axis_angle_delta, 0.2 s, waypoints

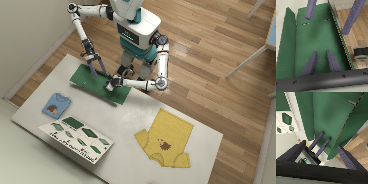R 448 -63 92, 35 74 -57, -76 -13 -63, 115. L 477 3 20, 11 -61 -79, -99 -17 -1, 35. Base. Camera 748 524 1196, -30 -20 -93, -60 80 3

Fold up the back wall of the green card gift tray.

right position: 1.5 0.2 -1.2; rotation: -0.60 -0.68 -0.41 0.7; gripper: 11.5
left position: -0.3 0.1 -0.6; rotation: 0.79 0.27 -0.55 0.8; gripper: 3.5
base: 0.0 0.0 0.0
